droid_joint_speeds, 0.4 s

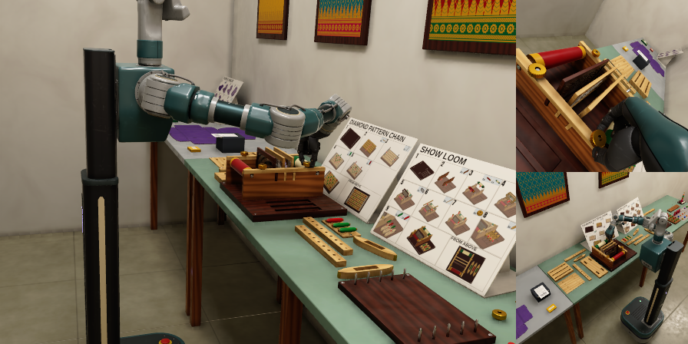R joints 78 30 -76 72 111 -79 -67, 575 -34 942, 0 -1 -100, -26 97 0, 12, tips 11 28 124, 18 65 125, 7 45 70, -10 41 63, -22 40 56. Torso joints 674. Base. Camera -182 -1612 1348, 33 91 -25, 94 -33 5

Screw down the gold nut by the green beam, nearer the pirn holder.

[0.00, 0.00, 0.00, 0.00, 0.00, 0.00, 0.00, 0.81, -0.008, -0.042, 0.008, -0.004, 0.042, 0.007, 0.000, 0.000, 0.000, 0.000, 0.000, 0.000, 0.000, 0.000, 0.000, 0.000, 0.000, 0.000, 0.000]
